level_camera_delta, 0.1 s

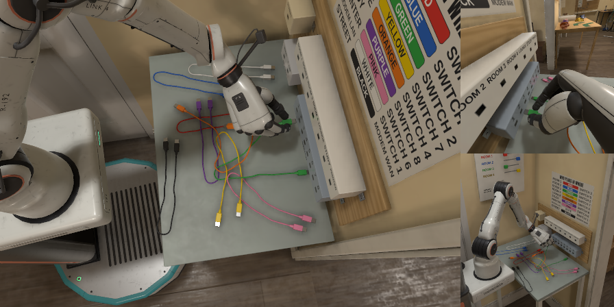R 137 795 366, 65 76 9, 11 2 -99, 1, tips 22 50 177, 22 82 179, 9 63 93, -15 60 82, -31 58 74. Camera 920, -1 95 32, 100 1 0

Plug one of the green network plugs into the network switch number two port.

R504500501500501501499t501506499i501494498m500500500r500501499l501500500
